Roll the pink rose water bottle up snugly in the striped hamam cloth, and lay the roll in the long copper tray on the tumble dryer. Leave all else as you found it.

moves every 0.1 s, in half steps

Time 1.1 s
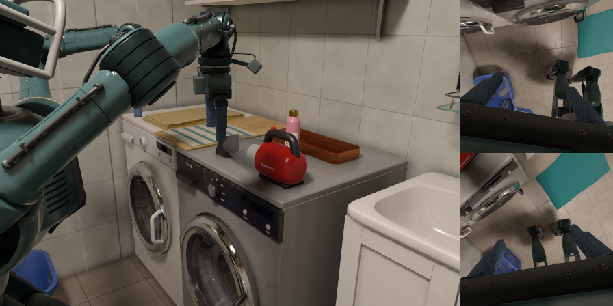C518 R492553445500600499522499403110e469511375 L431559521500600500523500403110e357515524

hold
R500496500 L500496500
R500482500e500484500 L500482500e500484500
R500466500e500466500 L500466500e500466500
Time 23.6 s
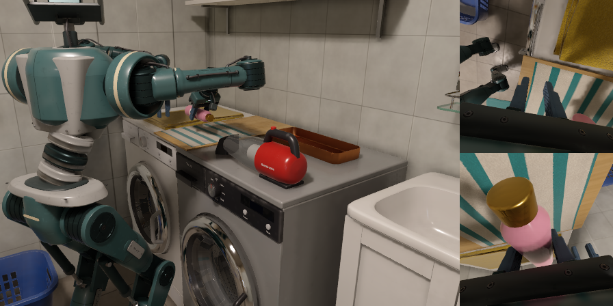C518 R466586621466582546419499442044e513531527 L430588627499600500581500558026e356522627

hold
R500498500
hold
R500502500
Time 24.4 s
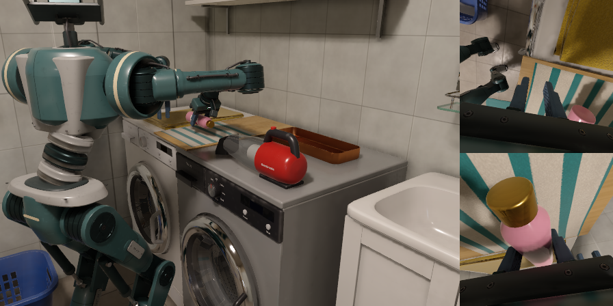C518 R466594622467582547418499443044e513534528 L430589627500600500581500558026e356522627

R504530507
R501522504
R500510503
hold
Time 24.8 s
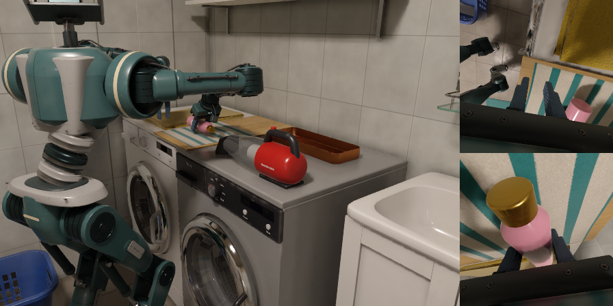C518 R467598623467582547418499443044e512536530 L430589627500600500581500558026e356522627

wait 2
R502500499
R500504500
R500508500
R500508500
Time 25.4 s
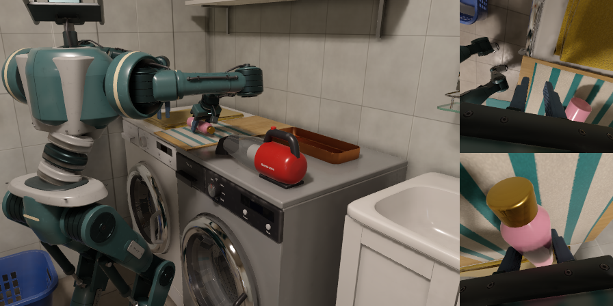C518 R467599624467582547418500443044e512537530 L430589627500600500581500558026e356522627

R502508499
R500508500
R500508500
R499506498
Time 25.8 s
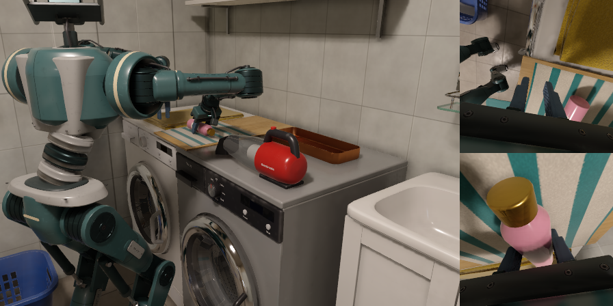C518 R467601624467582547418500443044e512538530 L430589627500600500581500558026e356522627

R500498500
R500498500
hold
hold
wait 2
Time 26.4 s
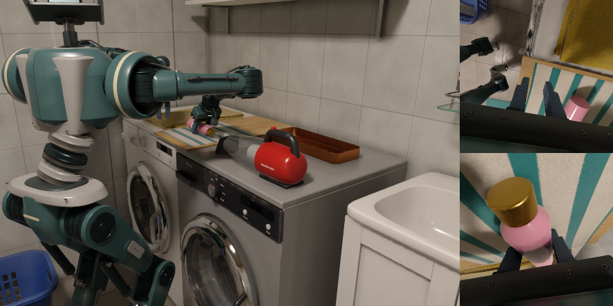C518 R467601624467582547418500443044e512538530 L430589627500600500581500558026e356522627

R499500498500500500519
hold
hold
hold
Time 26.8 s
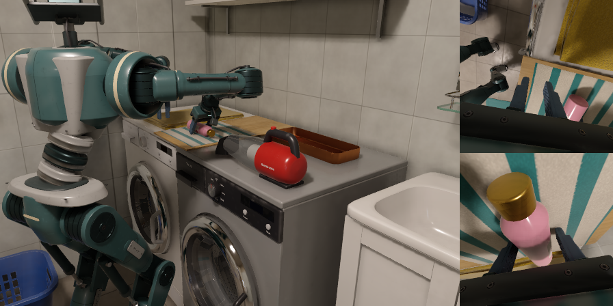C518 R467601623467582547418500443063e512538530 L430589627500600500581500558026e356522627

R502498499
R502482499
R500460500
R500440500
